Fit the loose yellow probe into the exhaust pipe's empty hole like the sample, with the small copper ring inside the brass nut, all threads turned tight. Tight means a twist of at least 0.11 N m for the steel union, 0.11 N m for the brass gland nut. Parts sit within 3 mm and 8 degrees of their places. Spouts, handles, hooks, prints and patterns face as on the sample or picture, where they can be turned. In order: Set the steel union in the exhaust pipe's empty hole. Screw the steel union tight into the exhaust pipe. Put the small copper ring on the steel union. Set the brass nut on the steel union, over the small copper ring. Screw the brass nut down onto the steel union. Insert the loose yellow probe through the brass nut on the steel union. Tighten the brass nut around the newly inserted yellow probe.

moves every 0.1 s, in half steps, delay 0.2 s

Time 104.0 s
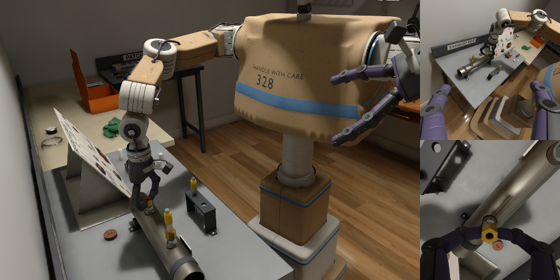C526 R448637431500600500465500406017t500482629i500516630e461549480 L550553379429556543525464590126t500575646i500426647e644541371

Rt500499500i500501500
R502496505t500497500i500503500
R502482505t500496500i500503500
R502466505e498470499
R504452509496502498500t500499500e488456514
R509448516493506496500i500502500e477456529
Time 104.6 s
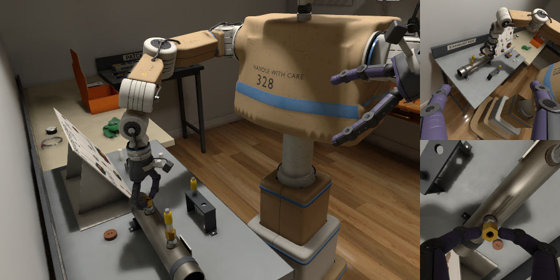C526 R449635431500600500465500406023t500479629i500519631e461549481 L550553379429556542525464590126t500575646i500426647e644541371

R521456532486514488500e450470562
R535470549480520482500
R544482558472526476500t500500501
R548494563469530469500
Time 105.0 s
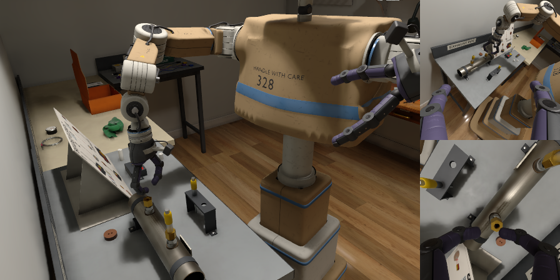C526 R452626435505600493458495409026t500479629i500521631e454540489 L550553378429556543525464590126t500575646i500426647e644542371

R550504564469532465500
R551512562470530463500
R549516561473528462500
R547520560474528461500
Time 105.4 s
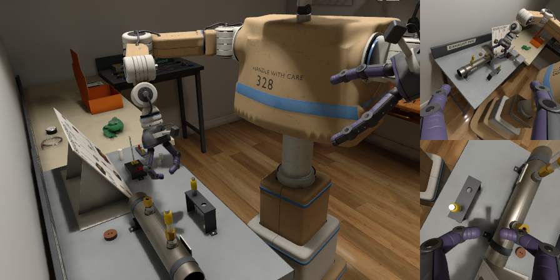C526 R463625447521592468438488422026t500479630i500521631e440547517 L550553379429556543525464590126t500575646i500426647e644542371

R540522552476526460500
R533522541479522463500
R520520529483516473500
R511516517489508483500
